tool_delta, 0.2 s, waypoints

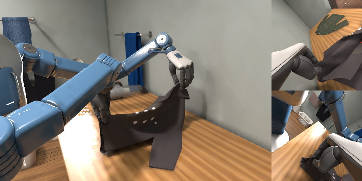R -174 369 839, 7 99 8, -53 -3 85, 3, tips 17 46 175, 28 70 178, 5 72 179, -17 70 173, -39 121 157. L 232 317 1100, 9 100 3, -53 2 85, 3, tips 23 -54 175, 25 -80 179, 5 -76 178, -17 -74 171, -39 -72 155. Camera 572, -2 29 96, 100 5 0

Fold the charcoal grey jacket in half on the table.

R518454441501501500497t508532488i500480491m502487493r500500500l500506498 L519437428500500500497t503465486i502527489m501510495r500502500l500500500
